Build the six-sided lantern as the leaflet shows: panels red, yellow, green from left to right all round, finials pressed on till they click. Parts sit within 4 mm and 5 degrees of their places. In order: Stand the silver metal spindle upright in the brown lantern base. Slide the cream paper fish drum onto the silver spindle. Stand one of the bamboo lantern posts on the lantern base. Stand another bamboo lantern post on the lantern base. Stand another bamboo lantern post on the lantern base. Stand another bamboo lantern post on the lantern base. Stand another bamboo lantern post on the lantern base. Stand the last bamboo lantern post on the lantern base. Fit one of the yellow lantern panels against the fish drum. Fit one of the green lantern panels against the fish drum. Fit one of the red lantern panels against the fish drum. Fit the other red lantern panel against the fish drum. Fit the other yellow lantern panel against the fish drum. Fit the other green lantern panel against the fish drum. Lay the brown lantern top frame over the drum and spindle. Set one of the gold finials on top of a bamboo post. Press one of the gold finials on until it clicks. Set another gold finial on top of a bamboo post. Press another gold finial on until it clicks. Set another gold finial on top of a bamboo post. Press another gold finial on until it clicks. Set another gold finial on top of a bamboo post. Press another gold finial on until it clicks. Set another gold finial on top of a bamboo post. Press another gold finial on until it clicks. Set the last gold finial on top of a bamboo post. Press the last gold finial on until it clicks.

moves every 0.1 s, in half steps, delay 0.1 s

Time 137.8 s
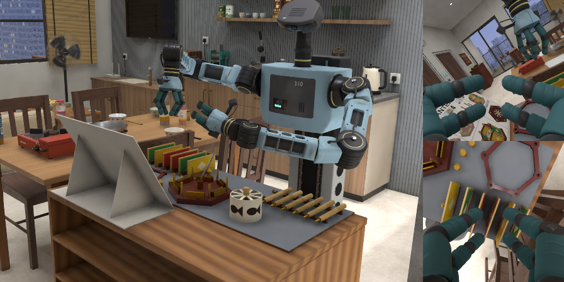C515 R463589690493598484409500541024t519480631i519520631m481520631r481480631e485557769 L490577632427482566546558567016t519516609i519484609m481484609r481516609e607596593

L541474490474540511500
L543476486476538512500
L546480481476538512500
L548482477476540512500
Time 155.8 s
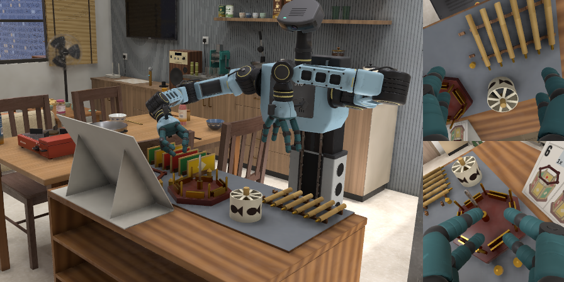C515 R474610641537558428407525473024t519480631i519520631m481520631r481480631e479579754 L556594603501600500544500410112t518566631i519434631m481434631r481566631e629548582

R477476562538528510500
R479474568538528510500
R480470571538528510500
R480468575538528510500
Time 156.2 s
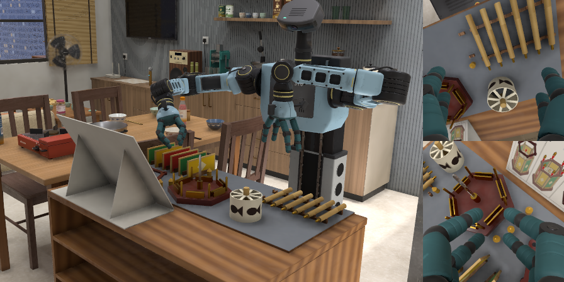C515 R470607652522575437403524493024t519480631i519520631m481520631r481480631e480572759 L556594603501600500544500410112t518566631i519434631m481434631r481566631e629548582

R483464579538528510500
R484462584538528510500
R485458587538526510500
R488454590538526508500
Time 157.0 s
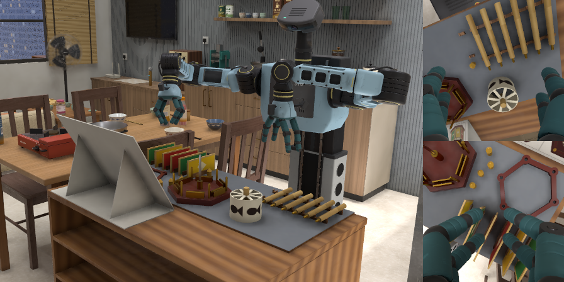C515 R464594681497596471406507532024t519480631i519520631m481520631r481480631e484563768 L556594603501600500544500410112t518566631i519434631m481434631r481566631e629548582

R500474545519512503500
R502484523
hold
hold
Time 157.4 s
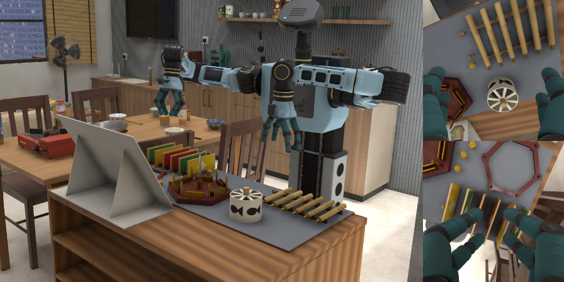C515 R463589690492598483409500541024t519480631i519520631m481520631r481480631e485562769 L556594603501600500544500410112t518566631i519434631m481434631r481566631e629548582

hold
R504500502
hold
hold
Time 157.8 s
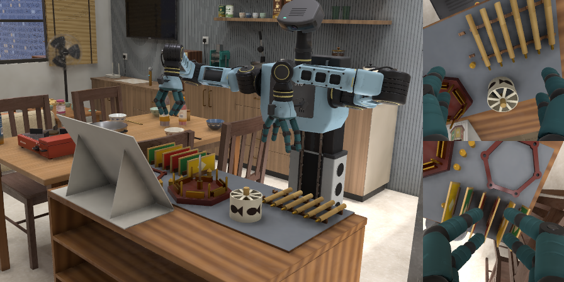C515 R463589690493598484409500541024t519480631i519520631m481520631r481480631e484562768 L556594603501600500544500410112t518566631i519434631m481434631r481566631e629548582

hold
L502500505504498500500
L497502514513492502500
L492506529526484506500e504504500
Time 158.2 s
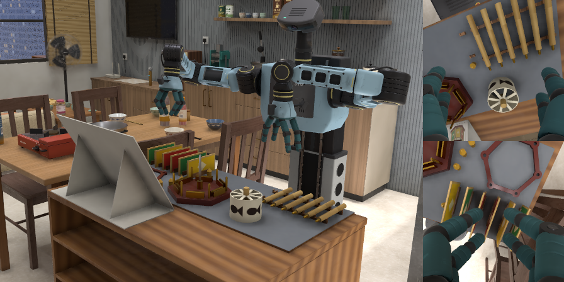C515 R463589690493598484409500541024t519480631i519520631m481520631r481480631e484562768 L556594603501600502544501410112t518566631i519434631m481434631r481566631e629548582

L482506545540474509500e507508499
L472502560557464511500e510512498
L459492571572450512500e511520496
L444474575588434511500e515524497
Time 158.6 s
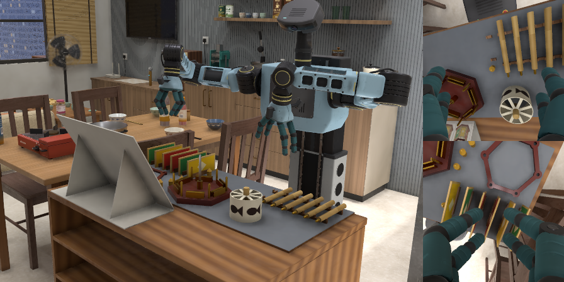C515 R463589690493598484409500541024t519480631i519520631m481520631r481480631e484562768 L552595612494597525557524422112t518566631i519434631m481434631r481566631e630549582

L428454567604420508500e520528497
L407428547618406506500e520536497
L385408515629400511500e520542497
L364402480623404527500e513552496
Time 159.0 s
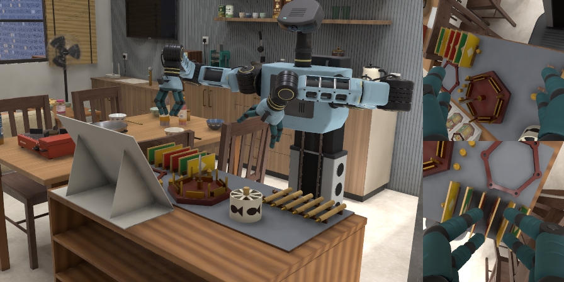C515 R463589690493598484409500541024t519480631i519520631m481520631r481480631e484562768 L539587623468567567580557481112t518566631i519434631m481434631r481566631e632553581

L354414451600414551500e502562496
L355444431560418568500e484566496
L365484418520414571500e480576499
R502498501 L383528403491404554500e471584503
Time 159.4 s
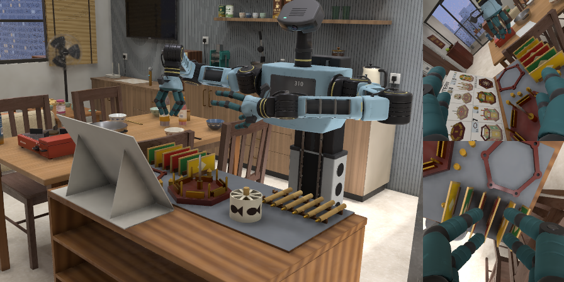C515 R463589690493598484409500541024t519480631i519520631m481520631r481480631e484562768 L513572616424514563553569549112t518566631i519434631m481434631r481566631e632561581

L408572393477400524500e476588508
L440606389478400491500e474584511
L468620399489408461500e473572513
L496618415508418439500e471556512
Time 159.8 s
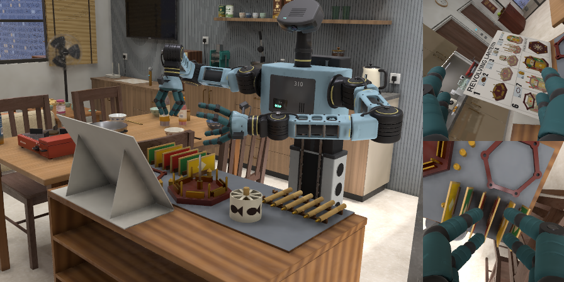C515 R463589690493598484409500541024t519480631i519520631m481520631r481480631e484562768 L497583597401507513513580559112t518566631i519434631m481434631r481566631e628574581

L522608439528428427500e466536510
L546594467546438422500e465520507
L565580491553444422500e464506504
L584564511558450422500e468496502
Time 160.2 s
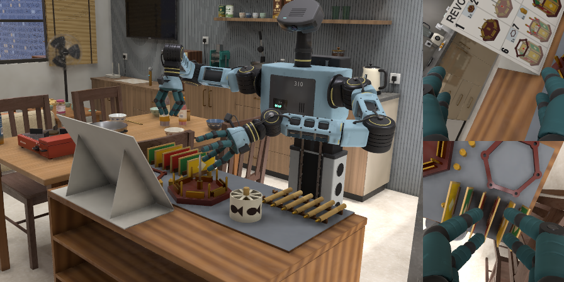C515 R463589690493598484409500541024t519480631i519520631m481520631r481480631e484562768 L500602586414546479515563576112t518566631i519434631m481434631r481566631e623581583

L599546521562448426500e470480498
L610520513565438434500e481460493
L605496493562426448500e495444488
L590478474554422465500e504440488
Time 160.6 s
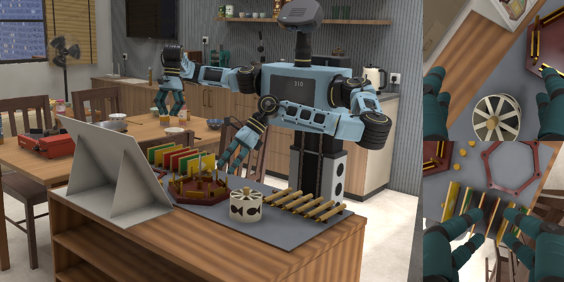C515 R463589690493598484409500541024t519480631i519520631m481520631r481480631e484562768 L517610588447582480504526596112t518566631i519434631m481434631r481566631e619579583

L571470466543426477500e512444490
L554468469533438488500e510452494
L539474475524452492500e513464496
L527480482516466495500e508476497
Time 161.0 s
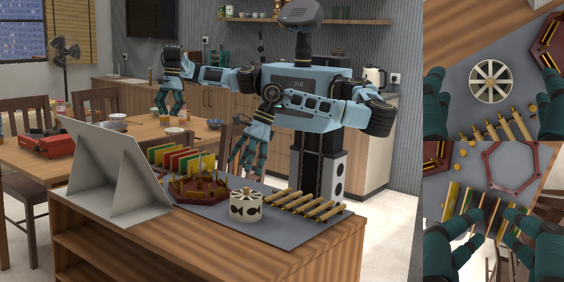C515 R463589690493598484409500541024t519480631i519520631m481520631r481480631e484562768 L528606583466593484467504594112t518566631i519434631m481434631r481566631e621570581

L516488490
L508494497
hold
L504498502500498500500
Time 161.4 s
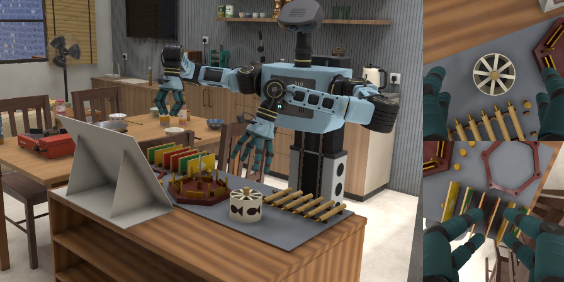C515 R463589690493598484409500541024t519480631i519520631m481520631r481480631e484562768 L531604581469594485457500590112t518566631i519434631m481434631r481566631e623567581

hold
hold
L503518499t500495500i500505500m500505500r500495500
L503538499t500495502i500507503m500508503r500493503
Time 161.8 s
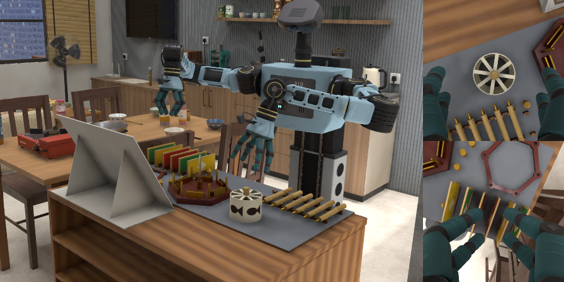C515 R463589690493598484409500541024t519480631i519520631m481520631r481480631e484562768 L531604581469594485456500590112t518566631i519434631m481434631r481566631e623566581

L503568499t500497500i500504500m500504500r500496500
L502586501t500496501i500507502m500507502r500493502
L503582499497500501500t500490502i500516503m500516503r500484503
L503566499t500499500i500502500m500502500r500498500
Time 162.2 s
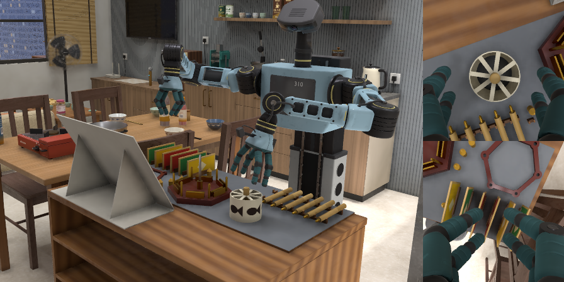C515 R463589690493598484409500541024t519480631i519520631m481520631r481480631e484562768 L531615581470594485456500590102t518560632i519442633m481442633r481559633e623570581

L504540500t500495501i500509501m500509501r500491501
L504518502t500503498i500495498m500495498r500505498
Lt500504498i500492497m500492497r500508497
hold
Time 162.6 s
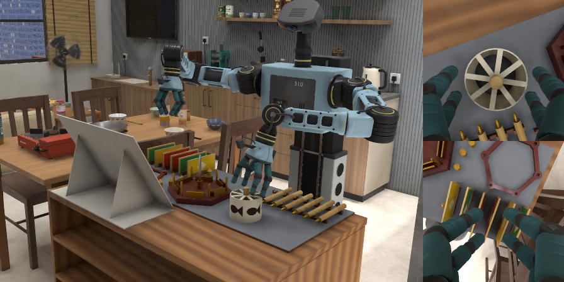C515 R463589690493598484409500541024t519480631i519520631m481520631r481480631e484562768 L531622581469594484456501590093t518556633i519447633m481447633r481553633e624574581

hold
L497508501502500501500
L495520502t500501500
L494534504m500499500e490506502
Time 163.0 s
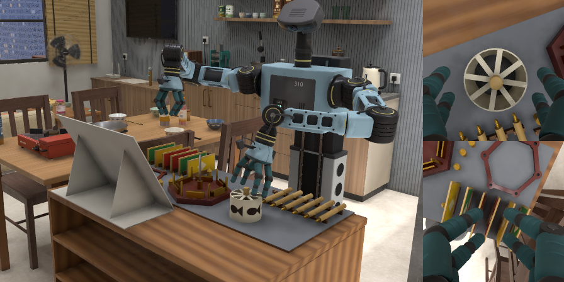C515 R463589690493598484409500541024t519480631i519520631m481520631r481480631e484562768 L531623581469594485456500590105t518560631i519440631m481440631r481560631e624574581

L496542503
L499540502
L502536501
L502522501
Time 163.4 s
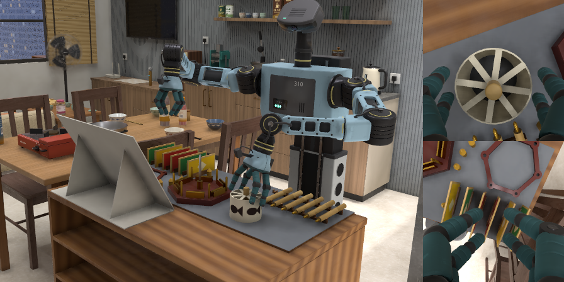C515 R463589690493598484409500541024t519480631i519520631m481520631r481480631e484562768 L530630581469594485456500590106t518561631i519439631m481439631r481561631e623576582

hold
hold
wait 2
L504502502t500495500i500505500m500506500r500494500
hold
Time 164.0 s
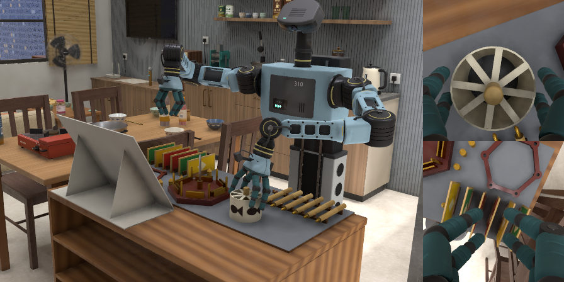C515 R463589690493598484409500541024t519480631i519520631m481520631r481480631e484562768 L529632581469594485456500590106t518561631i519439631m481439631r481561631e623577582

L502502501t500495500i500505500
Lt500495500i500505500m500505500r500495500
Lt500495500i500505500m500505500r500495500
Lt500495500i500505500m500505500r500495500
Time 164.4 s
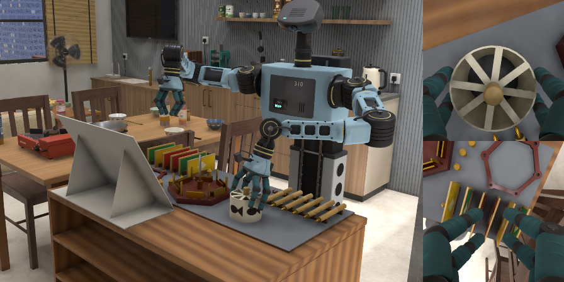C515 R463589690493598484409500541024t519480631i519520631m481520631r481480631e484562768 L530632581469594485456500590093t518555631i519445631m481445631r481554631e623577582

Lt500495500i500505500m500506500r500495500
L503496499t500501500i500501500m500501500r500494500
L503482499t500497501i500505501m500506501r500495501
L502464501t500493501i500511501m500511501r500490501
L499438506t500491500i500514501m500515501r500488501
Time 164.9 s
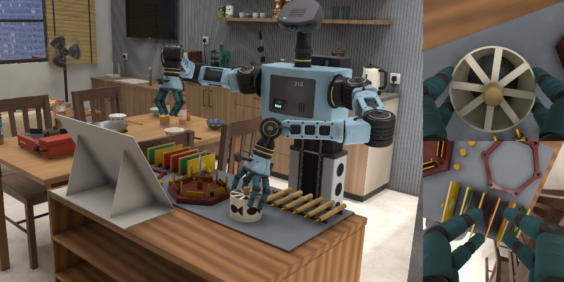C515 R463589690493598484409500541024t519480631i519520631m481520631r481480631e484562768 L529631581469594485456500590088t518552631i519448631m481448631r481550631e623577582

L493418514t500492500r500487501
L482402527
L471394539e455460500
L460394552e437456504
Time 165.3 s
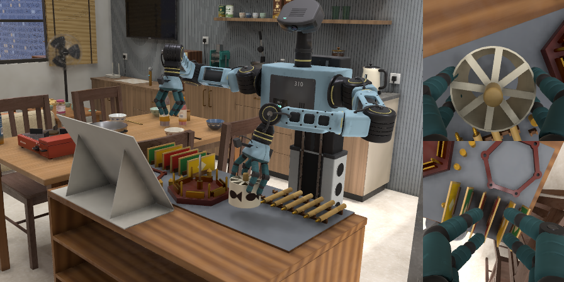C515 R463589690493598484409500541024t519480631i519520631m481520631r481480631e484562768 L528619583469594485456500590083t519550631i519450631m481450631r481549631e621573581

Re500498500 L453398561e429454507
L446410571
L440422579
L433442587
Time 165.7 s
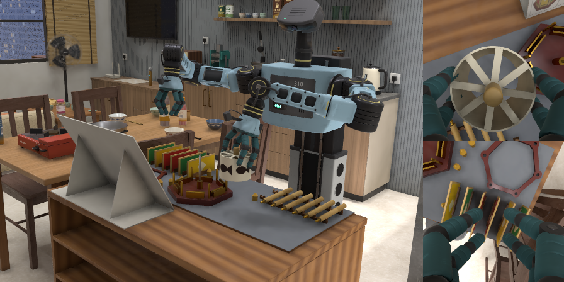C515 R463589690493598484409500541024t519480631i519520631m481520631r481480631e484562768 L520602593469594485456500590083t519550631i519450631m481450631r481549631e610566583

L431460593
L430474594
L431486593e414480550
L433494587
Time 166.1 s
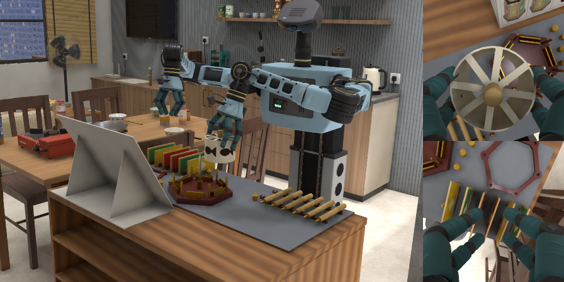C515 R463589690493598484409500541024t519480631i519520631m481520631r481480631e484562768 L508594608470594485456500590083t519550631i519450631m481450631r481549631e594561589

L439502581
L450506567
L464508549
L481508529
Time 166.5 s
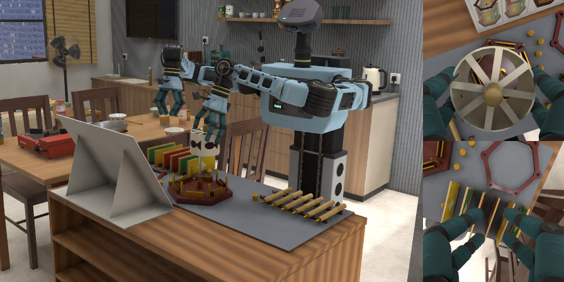C515 R463589690493598484409500541024t519480631i519520631m481520631r481480631e484562768 L497594622470594485456500590083t519550631i519450631m481450631r481549631e582559598

hold
hold
hold
hold
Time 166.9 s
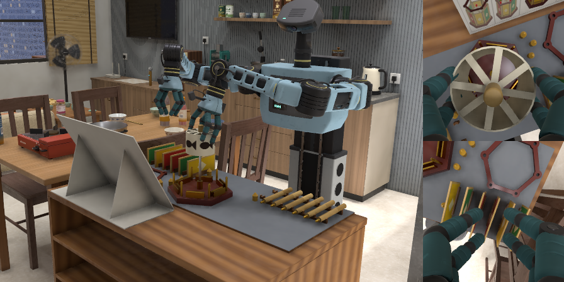C515 R463589690493598484409500541024t519480631i519520631m481520631r481480631e484562768 L494595625469594485456500590083t519550631i519450631m481450631r481549631e579559601

hold
L502498501503502499500
L500498500504502497500
L500506500504500497500
L501514498
